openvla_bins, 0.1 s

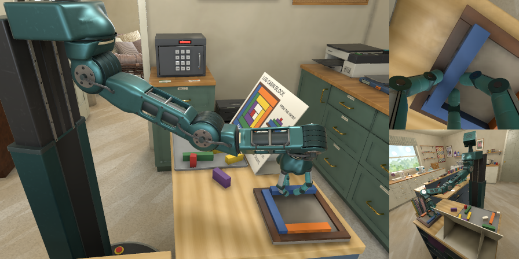R 297 186 825, 7 86 51, 8 51 -86, 25, tips 0 -28 153, 16 9 152, -15 9 152. Base. Camera 589, 0 -89 -46

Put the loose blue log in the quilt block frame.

128 129 129 128 128 128 18 128 128 128 128 128 128 128 128 128 128 128 128
